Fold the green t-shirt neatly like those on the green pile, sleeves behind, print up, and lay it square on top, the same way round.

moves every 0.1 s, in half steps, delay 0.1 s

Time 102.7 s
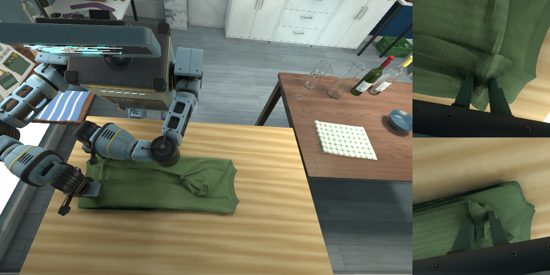C559 R401710298500600500400500502026e333648334 L402710343500600500400500502026e477651325

R490502500 L492502501
R492502501500500500507 L492502499500500500507
R492504499 L492500499
R492504499500500500507 L492500499500500500507
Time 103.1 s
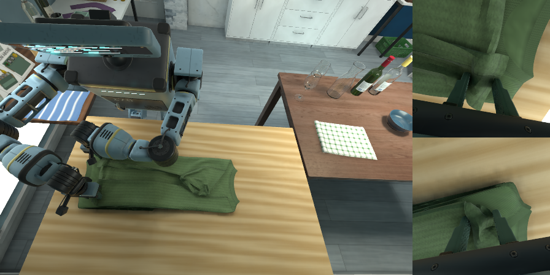C559 R399710298500600500400500502040e331648335 L400710344500600500400500502040e475651326

R490502500 L492502499
R492502501500500500507 L492502499500500500507
R492502501 L492502499
R492502501500500502506 L492500501500500500506
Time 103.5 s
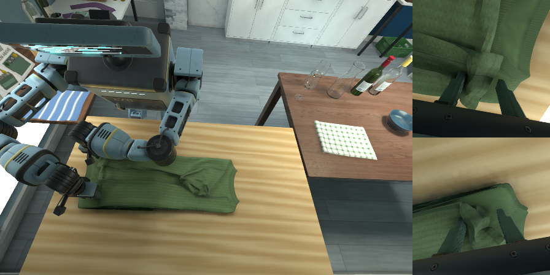C559 R397710298500600500400500502054e330648335 L398710343500600500400500502054e473651326

R492502499 L492500501
R494502499 L492500501
R494500501 L494500499
R494496501 L496496499
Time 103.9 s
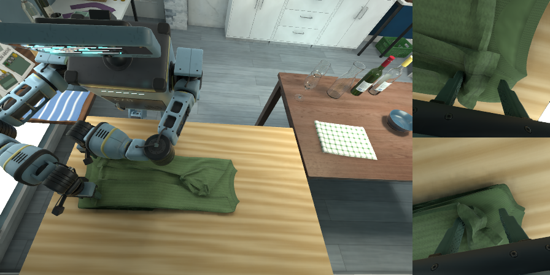C559 R396710298500600500400500502060e329648336 L397710344500600500400500502060e472651327

R496486501500500500500 L498488500
R500476500 L500478500
R502466500 L502466500
R504458499 L506458499
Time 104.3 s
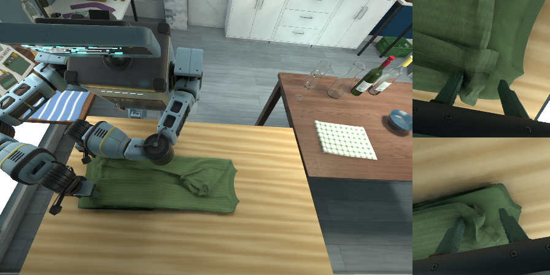C559 R395708299500600500400500502060e328646336 L396708344500600500400500502060e471650327

R508452501e503470495 L510452500
R514448500 L512448500
R518448499 L516450500
R522454501 L520456501
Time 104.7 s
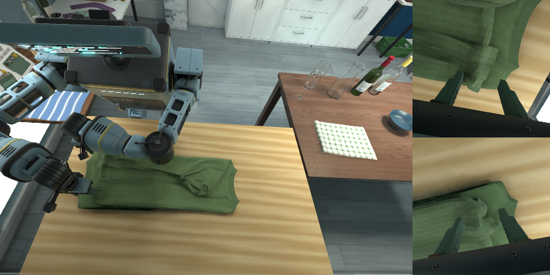C559 R397697298500600500400500502060e329641335 L398697343500600500400500502060e473644325

R518464501 L518464499
R512476500 L514474498
R506488499 L506488501
hold
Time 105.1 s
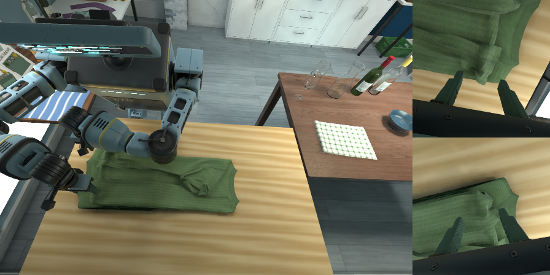C559 R401689299500600500400500502060e332637333 L402689343500600500400500502060e476640324

L500500500
hold
hold
B500502500
B500504500
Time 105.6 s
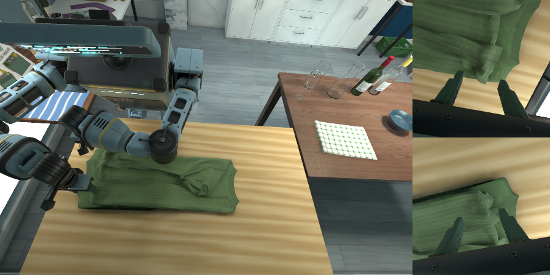C559 R401689298500600500400500502060e333637333 L402689343500600500400500502060e476640324

B500507500
B500511500
B500514500
B499517500
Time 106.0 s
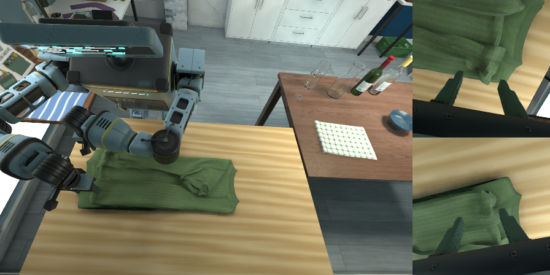C559 R403689298500600500400500502060e335637333 L404689343500600500400500502060e479640324

B499519501
B500522501
B500525500
B500527500
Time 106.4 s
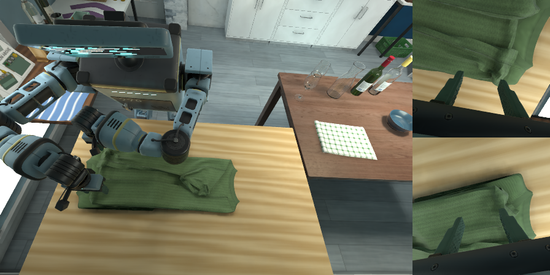C559 R412689298500600500400500502060e344637333 L413689344500600500400500502060e488640324

B499529500
B499531501
B499533501
B499534500
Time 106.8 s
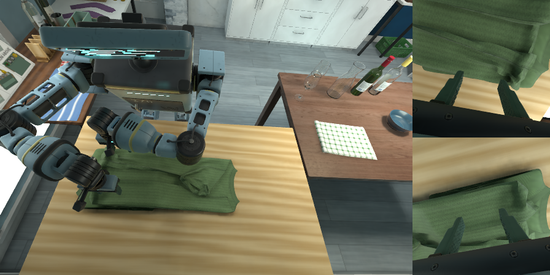C559 R423689298500600500400500502060e357637333 L424689343500600500400500502060e500640324

B500536500
B500537501
B499538501
B499539500
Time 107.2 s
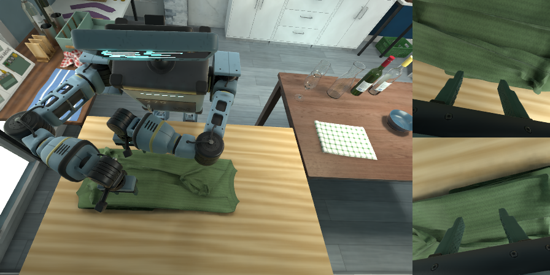C559 R441689298500600500400500502060e372637333 L442689343500600500400500502060e516640324

B499539500
B499539501
B499539501
B500538500
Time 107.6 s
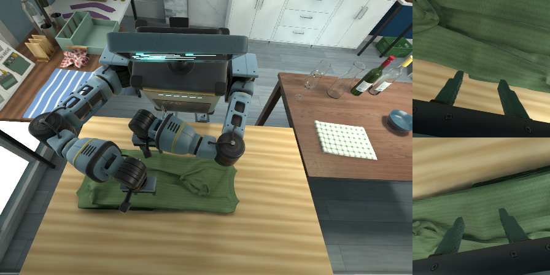C559 R458689298500600500400500502060e390637333 L459689343500600500400500501060e534640324

B500538500
B499537501
B499536501
B499535500
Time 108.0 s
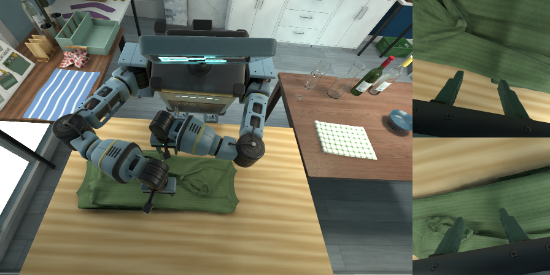C559 R475689298500600500400500502060e407637333 L476689343500600500400500501060e551640324

B499533500
B499531501
B500529501
B500527500
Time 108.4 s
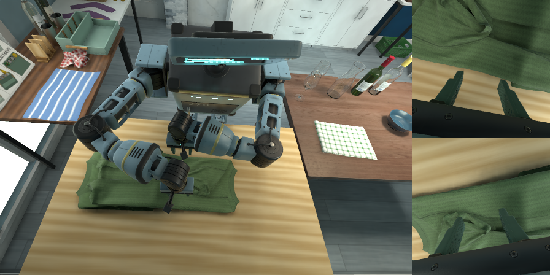C559 R490689298500600500400500501060e421637333 L491689343500600500400500501060e565640325

B500525500
B499523500
B499520500
B500517500
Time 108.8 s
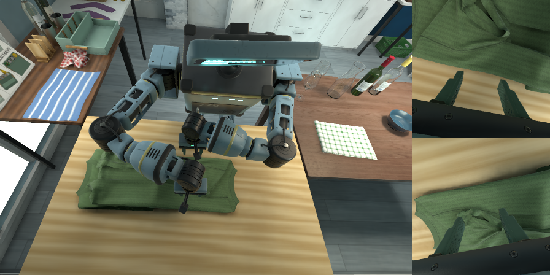C559 R502689298500600500400500501060e433637332 L502689343500600500400500501060e577640325

B500514501
B500511501
B500508500
B500505500
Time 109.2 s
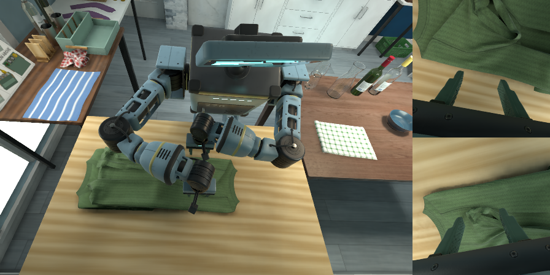C559 R508689298500600500400500501060e439637332 L509689343500600500400500501060e583640325

hold
hold
hold
R500500500500502500500 L502500502500498500500
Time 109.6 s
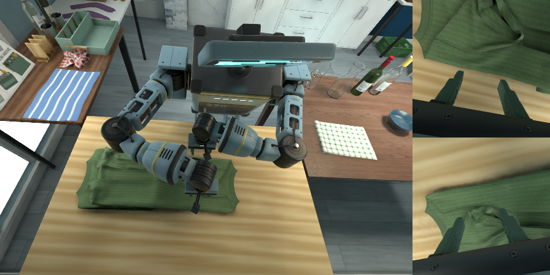C559 R509689298500600500400500501060e441637332 L510689343500600500400500501060e584640325

R502500498500504500500 L507500503500496502500
R503500493500510502500 L511500504503490504500
R505502491498514502496 L515502508503486506496
R506502489499518504500 L520502511503482508500
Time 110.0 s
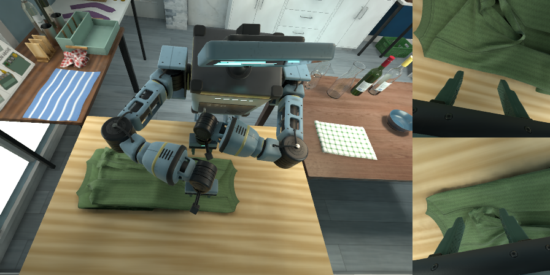C559 R509689297500600500400500505060e441637332 L511689344499600501400499497060e586641324

R508502487499524504500 L524502512503478510500
R510504484499530504500 L530504512506472511500
R512506484499532504496 L532506513506468513496
R514508486499532506500 L532508513506468513500
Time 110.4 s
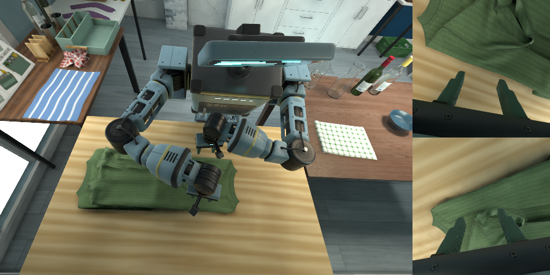C559 R511689295496600499403497523056e445636330 L516689346491600503402492480056e595644323

R514508486497534507497 L532508511506468513497
R516508487497534507500 L532508509506468513500
R517508489499534506500 L529508508506468515500
R519510491499534504500 L529510506506468515500
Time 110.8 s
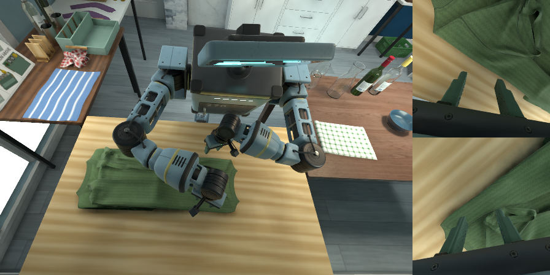C559 R514691292491600499412493547049e451637328 L523691349480598504412483456049e607649324

R519510493497534505496 L529510504506468513495
R520510497497532507500 L527510502506468513500
R520510499497532507500 L524510500508468515500
R524512498495530507500 L526512498513472516500
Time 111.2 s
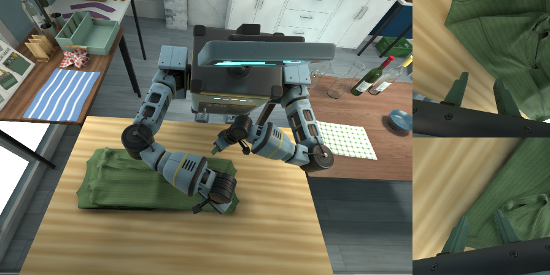C559 R518693290487599500427491568045e458637326 L530693350468595502427477435044e620655327

R526512500493528509496 L528512496515476516497
R528514500494526511500 L528514496515476516500
R531516501494526511500 L527516494515476518500
R535518501494528511500 L527516492515478518500
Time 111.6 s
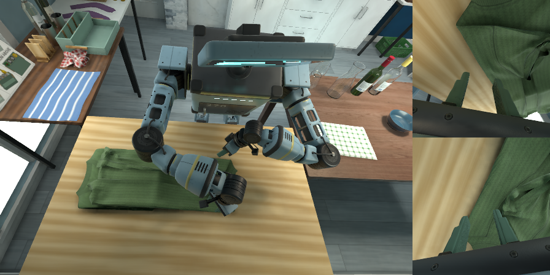C559 R524696290480598499444490582041e466638325 L535696349456590503445476420041e634662333

R535518503493528509497 L527518492517478518497
R535518503493526509500 L523518490517476518500
R535520503494526511500 L521520489515476518500
R533522503494526511500 L517522489515476518500
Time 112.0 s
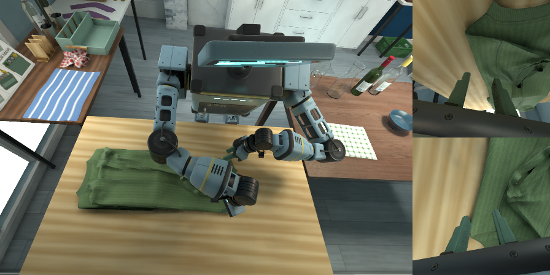C559 R532700290472596499463490593038e478640324 L541700347444582505463480409038e648668344

R531522503491526509497 L513522492515476518497
R525524504491526509500 L507522495515476518500
R521524503493526509500 L503522495515478516500
R516524502493522509500 L499522496514482514500
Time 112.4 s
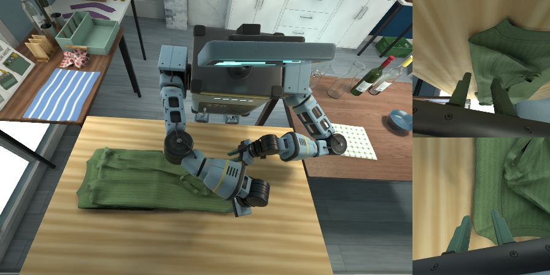C559 R538705291465594500484494598035e490643326 L544705345432573502483487402035e657673355

R512522502493518507500 L495522497514486512500
R509520503495514505500 L494520499512488510500
R505516503495510505500 L494516501509492509500
R503510504497508505500 L498510500507494505500
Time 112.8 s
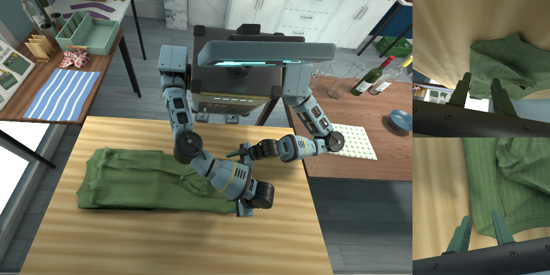C559 R541710292460591501498498600035e497646327 L544710345425567501495496400035e660677361

R502506502 L498506500505496503500
hold
hold
hold
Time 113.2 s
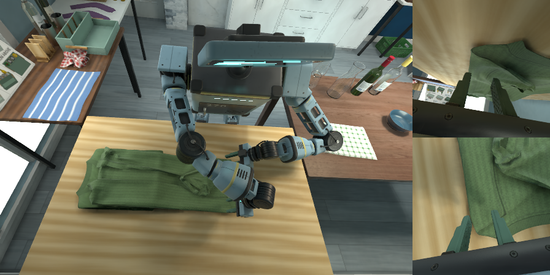C559 R542711292458591501502499600035e499647328 L543711345423564501498500400035e660678363

R500504500 L500502500
R500508500 L498506498
R500512500 L498510498
R500514502 L497514496
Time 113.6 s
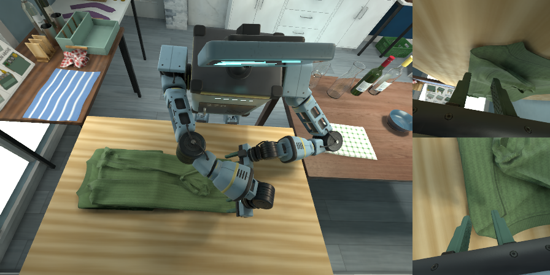C559 R542712292458591501502499600035e499647328 L543712345423564501498500400035e660678363

R500516502 L497516496e497500496
R500516500 L498514498
R500516500 L498514498
R500516500 L500514500
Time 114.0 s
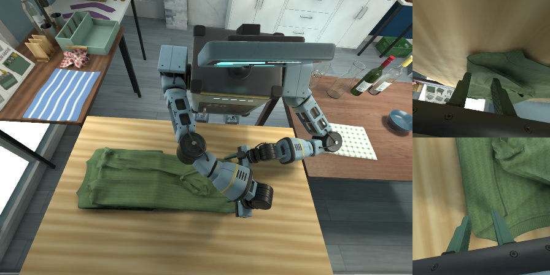C559 R542716292458591501502499600035e499649328 L543715344423564502498500400035e660679362

R500518500 L500516500
R500516502 L500514500
R500512500 L500510500
R500508500 L500508500
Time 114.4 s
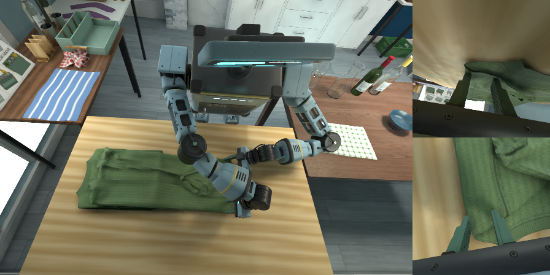C559 R542719293458591501502499600035e500651329 L542718344423564501498500400035e659680363

hold
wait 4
R500504500 L500502500
L500504500
hold
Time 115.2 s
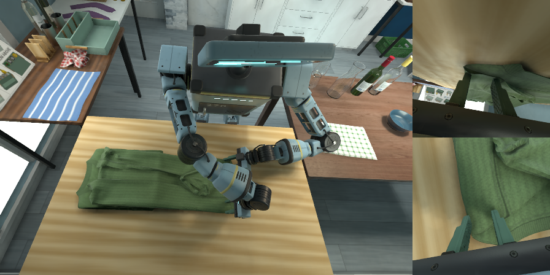C559 R542720292458591501502499600035e500652329 L542719344423564501498500400035e659680363

R500504500500500500496 L500504500500500500496
R500504502 L500504498
R501504504500500500497 L501504496500500500497
R501504504 L501504494
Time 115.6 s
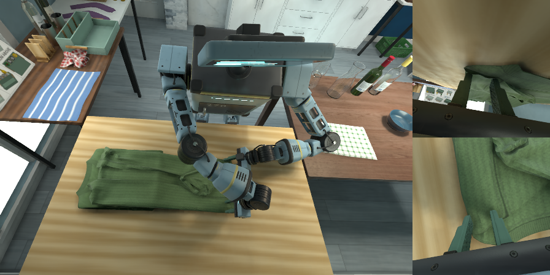C559 R542720293457591501502500600029e500652329 L542719344423564502498500400028e659681364

R499504504500500500496 L501504494500500498496
R499504504 L501504494
R501504504500500500496 L499504494500500498496
R501504504 L501504494
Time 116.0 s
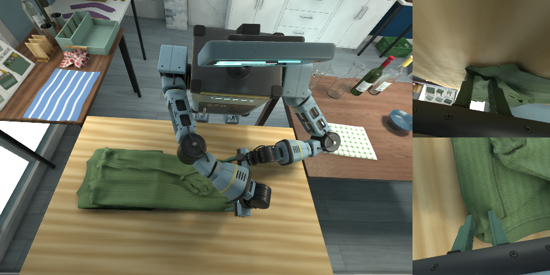C559 R542720294457590501502500600021e500652329 L542719344423564502498500400021e659680363

R499504504500500498496 L501504494500500500496
R499504504 L501504494
R499504504502500500497 L501504494500500498496
R501504504 L501504492
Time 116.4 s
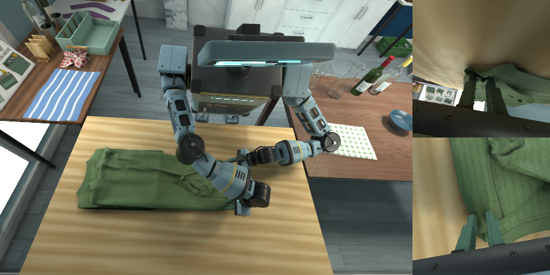C559 R542720294458591500502500600015e499651329 L542719343423564502497500400014e659680363

R501504506500500500495 L501504492500498498496
hold
R499504504500502500497 L501504494500500500497
R501504504
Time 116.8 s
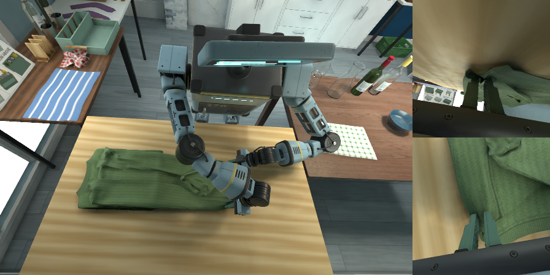C559 R542720295458591500502500600007e498652329 L542719342423564502498500400006e659680362

R501506504 L501504494
hold
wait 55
R498502502 L500500498
R496496503502498498500 L498496498500500498500
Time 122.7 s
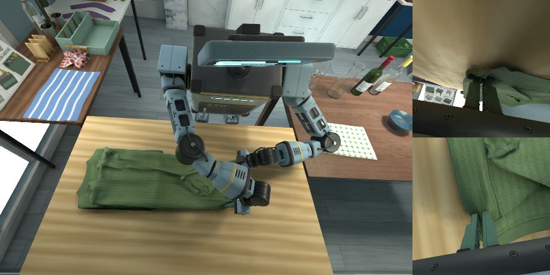C559 R542720296458591501503501600007e498652329 L542719341423564502498500400006e659680362

R494488501 L494488499499500496500
R490480500499500496495 L492480499499500496495
R486470500499502494500 L488472502499500496500
R484462500501500494500 L484464502499500496500
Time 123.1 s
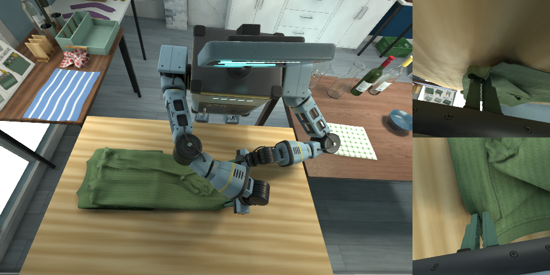C559 R540717296459591500502500600006e495650327 L541717341424565502498500400004e657680361

R480456501501500492500 L480458503499500496500
R478452499501500492500 L476454504499500494500
R476450500500500490500 L474452502499500492500
R474450500500500488500 L474452502501500492500e462480453
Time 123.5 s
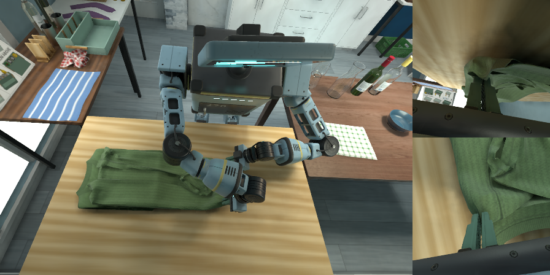C559 R536708296465594501502500600004e486645325 L537708342427568501498500400003e653679355

R472450500500500488500 L474452502501502492500
R472450500500500488500 L474452500500502490500
R472452502500500490500 L472452500498500490500
R472452502500500490500 L472452500498500490500
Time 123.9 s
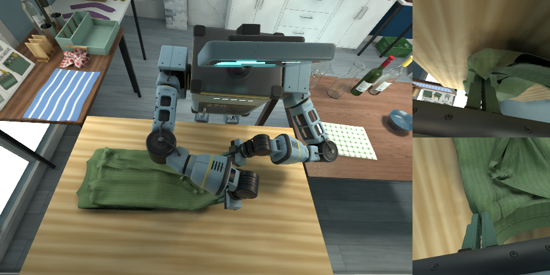C559 R530697296474596501502500600004e474639324 L531697342431573502498500400003e644674345

R470454501500500488500 L472454502500500490500
R470454501500500488500 L472454502500500490500
R470452501500500488500 L470452501498500490500
R470452501500500488500 L470452501498500490500
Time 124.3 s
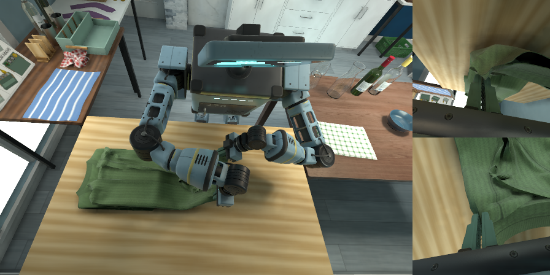C559 R524687296482598501502500600004e463635325 L525687342437578501498500400003e633668335

R468454501500500488500 L470454503500502490500
R468454501500500490500 L470454501500500490500
R470454501498500490500e460472514 L468454501498500490500
R470454501498500490500e456460519 L468454501498500490500
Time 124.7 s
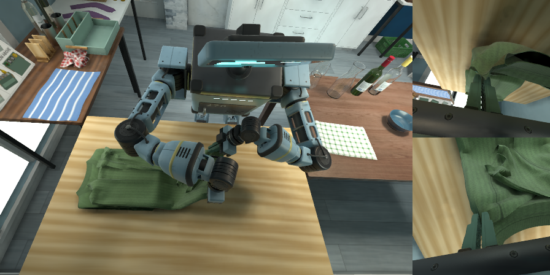C559 R517676296491600501502500600004e453632328 L518676342443582501498500400003e620659328

R468454501500500488500e457460521 L468454501498500490500
R468454501500500488500e462476518 L468454501500500490500
R467454499500500490500 L468456501500500490500
R465454499500500490500 L468456501498500490500
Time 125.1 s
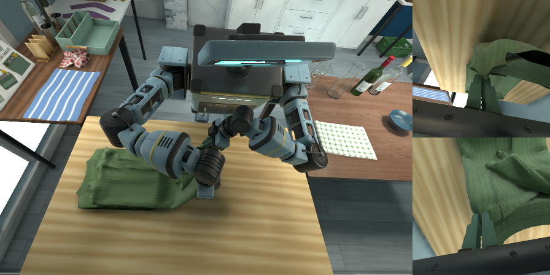C559 R510666296500600500502500600004e443624332 L511666342450586501498500400003e608648324

R468452501498500490500 L468454501498500490500
R468456503498500490500 L468456501498500490500
R470462501500498490500 L470460501498500490500
R474468500501498492500 L474466500499500492500
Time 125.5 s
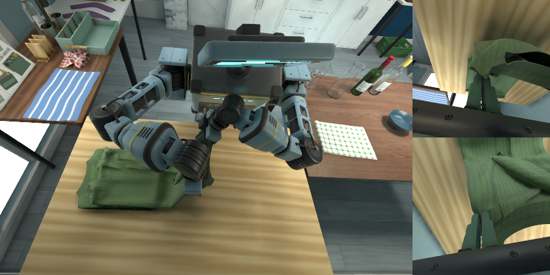C559 R503656297508600500503500600004e436622336 L504656342457590501498500400003e596638323

R480472499499500494500 L478472501499500494500
R484478500499500496500 L484478500499500496500
R490486500500500498500 L490486500499500496500
R494492499500500498500 L494492499
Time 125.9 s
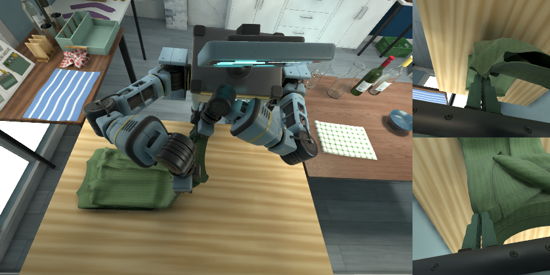C559 R498650297513599500502500600004e432621339 L499650342462592500498500400003e588631324

hold
hold
hold
L500500500
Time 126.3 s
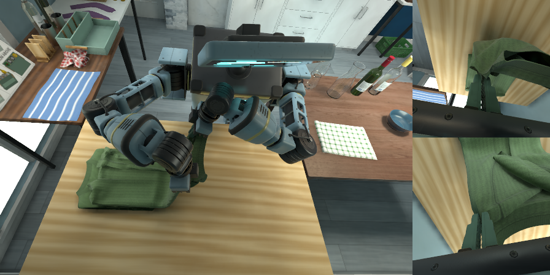C559 R497649297514599500502500600004e431621339 L498649342462593500498499400003e587629325

hold
hold
hold
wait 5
B500496500
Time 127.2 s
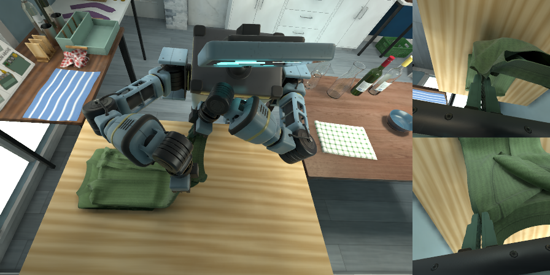C559 R497649297514599500502500600004e431621339 L498649342462593500498499400003e587629325

B500490500
B500485499
B500480499
B499475499
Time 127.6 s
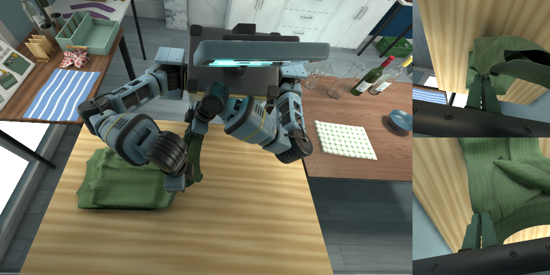C559 R492649297514599500502500600004e428621339 L493649342462593500498499400003e583629325

B499472499
B500469499
B500466499
B499464499
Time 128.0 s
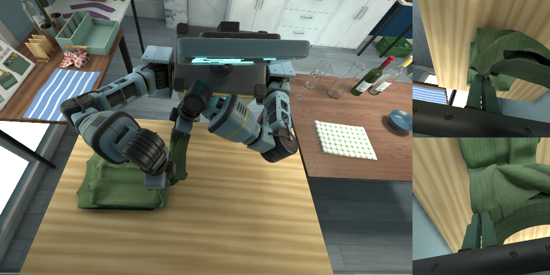C559 R481649297514599500502500600004e416621340 L482649343462593500498499400003e571629325

B499464499
B500464498
B500465498
L500500498502500500500 B499467499
